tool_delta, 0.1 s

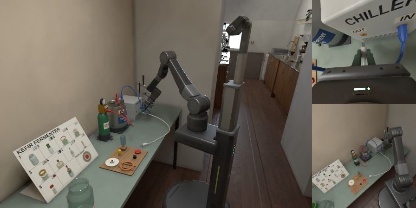R -117 720 1671, -58 81 -11, 31 34 89, 16. Base. Camera 1593, 0 36 93, 100 -1 0

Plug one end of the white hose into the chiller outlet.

R502501502500500500484 B500500500
